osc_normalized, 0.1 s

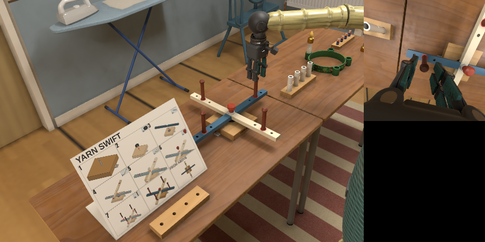R 637 -512 178, 0 0 -100, 36 93 0, 40. Base. Camera 238 751 959, 42 -67 -61, -88 -48 -9

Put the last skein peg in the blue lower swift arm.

[-0.024, 0.015, 0.094, 0.000, 0.000, 0.000, 0.08, 0.000, 0.000, 0.000]
